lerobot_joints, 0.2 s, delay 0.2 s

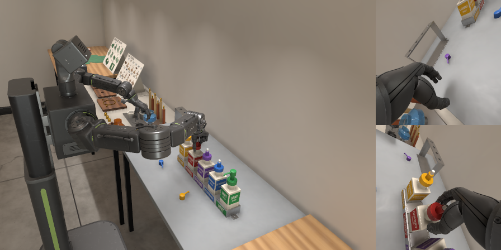R joints 113 60 -117 104 100 -44 -2, 538 -224 151, -1 -2 -100, 74 67 -2, 45, tips 12 10 104, 20 68 105, 6 68 105, -8 34 54, -18 33 48. L joints 83 81 -93 125 72 -47 20, 453 269 89, 0 0 -100, -87 50 0, 45, tips 12 -11 104, 20 -68 105, 5 -68 106, -8 -34 55, -18 -33 50. Torso joints 640. Base. Camera -46 -1177 829, 43 78 -45, 88 -47 4
{"right_j1.pos": 112.8, "right_j2.pos": 59.7, "right_j3.pos": -117.5, "right_j4.pos": 104.3, "right_j5.pos": 99.7, "right_j6.pos": -44.3, "right_j7.pos": -1.5, "right_grip.pos": 56, "right_thumb_x.pos": 12.2, "right_thumb_y.pos": 10.4, "right_thumb_z.pos": 104.3, "right_index_x.pos": 20.0, "right_index_y.pos": 68.4, "right_index_z.pos": 105.3, "right_middle_x.pos": 5.6, "right_middle_y.pos": 68.2, "right_middle_z.pos": 105.5, "right_ring_x.pos": -8.3, "right_ring_y.pos": 33.8, "right_ring_z.pos": 54.0, "right_little_x.pos": -18.1, "right_little_y.pos": 33.0, "right_little_z.pos": 47.8, "left_j1.pos": 83.2, "left_j2.pos": 80.8, "left_j3.pos": -93.3, "left_j4.pos": 124.5, "left_j5.pos": 71.6, "left_j6.pos": -46.8, "left_j7.pos": 19.7, "left_grip.pos": 56, "left_thumb_x.pos": 12.4, "left_thumb_y.pos": -10.6, "left_thumb_z.pos": 104.2, "left_index_x.pos": 19.9, "left_index_y.pos": -68.1, "left_index_z.pos": 105.2, "left_middle_x.pos": 5.4, "left_middle_y.pos": -68.2, "left_middle_z.pos": 105.5, "left_ring_x.pos": -8.3, "left_ring_y.pos": -33.6, "left_ring_z.pos": 55.2, "left_little_x.pos": -17.8, "left_little_y.pos": -33.0, "left_little_z.pos": 49.8, "t1.pos": 639.8, "forward.pos": 0.0, "left.pos": 0.0, "turn_left.pos": 0.0}

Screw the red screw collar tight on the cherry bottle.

{"right_j1.pos": 99.5, "right_j2.pos": 49.2, "right_j3.pos": -103.4, "right_j4.pos": 77.9, "right_j5.pos": 133.1, "right_j6.pos": -74.2, "right_j7.pos": -76.3, "right_grip.pos": 56, "right_thumb_x.pos": 12.4, "right_thumb_y.pos": 10.0, "right_thumb_z.pos": 104.3, "right_index_x.pos": 19.2, "right_index_y.pos": 68.3, "right_index_z.pos": 105.3, "right_middle_x.pos": 5.6, "right_middle_y.pos": 67.9, "right_middle_z.pos": 105.4, "right_ring_x.pos": -8.3, "right_ring_y.pos": 33.8, "right_ring_z.pos": 55.2, "right_little_x.pos": -17.8, "right_little_y.pos": 32.9, "right_little_z.pos": 49.6, "left_j1.pos": 83.1, "left_j2.pos": 80.8, "left_j3.pos": -93.3, "left_j4.pos": 124.6, "left_j5.pos": 71.5, "left_j6.pos": -46.8, "left_j7.pos": 19.7, "left_grip.pos": 56, "left_thumb_x.pos": 12.5, "left_thumb_y.pos": -10.4, "left_thumb_z.pos": 104.1, "left_index_x.pos": 19.9, "left_index_y.pos": -67.6, "left_index_z.pos": 105.2, "left_middle_x.pos": 5.4, "left_middle_y.pos": -68.2, "left_middle_z.pos": 105.5, "left_ring_x.pos": -8.3, "left_ring_y.pos": -33.6, "left_ring_z.pos": 55.0, "left_little_x.pos": -17.6, "left_little_y.pos": -33.0, "left_little_z.pos": 49.9, "t1.pos": 640.3, "forward.pos": 0.0, "left.pos": 0.0, "turn_left.pos": 0.0}
